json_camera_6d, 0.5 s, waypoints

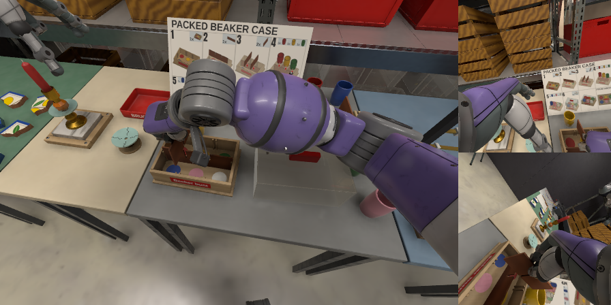R -125 -36 456, 4 21 98, -98 -16 7, 0, tips 15 39 124, 24 52 125, 7 53 125, -10 43 56. L -265 -175 322, 38 46 80, 11 84 -54, 96, tips 15 12 123, 23 -106 124, 6 -106 125, -10 -40 66. Base. Head -10 54. Camera 499, 0 -59 -81
{"right": {"position": [-0.125, -0.036, 0.456], "rotation": [-0.172, 0.964, -0.205, -0.984, -0.160, 0.074], "gripper": 0.000, "thumb": [0.015, 0.039, 0.124], "index": [0.024, 0.052, 0.125], "middle": [0.007, 0.053, 0.125], "ring": [-0.010, 0.043, 0.056]}, "left": {"position": [-0.265, -0.175, 0.322], "rotation": [0.920, -0.288, -0.266, 0.107, 0.838, -0.536], "gripper": 0.096, "thumb": [0.015, 0.012, 0.123], "index": [0.023, -0.106, 0.124], "middle": [0.006, -0.106, 0.125], "ring": [-0.010, -0.040, 0.066]}, "base": [0.000, 0.000, 0.000], "head": [-0.176, 0.943]}

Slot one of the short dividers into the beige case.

{"right": {"position": [-0.125, -0.026, 0.468], "rotation": [-0.171, 0.968, -0.182, -0.984, -0.160, 0.073], "gripper": 0.000, "thumb": [0.016, 0.056, 0.117], "index": [0.021, 0.042, 0.121], "middle": [0.006, 0.045, 0.121], "ring": [-0.010, 0.042, 0.057]}, "left": {"position": [-0.264, -0.176, 0.323], "rotation": [0.920, -0.288, -0.266, 0.107, 0.837, -0.536], "gripper": 0.096, "thumb": [0.015, 0.012, 0.123], "index": [0.023, -0.106, 0.124], "middle": [0.005, -0.106, 0.125], "ring": [-0.010, -0.040, 0.066]}, "base": [0.000, 0.000, 0.000], "head": [-0.176, 0.943]}
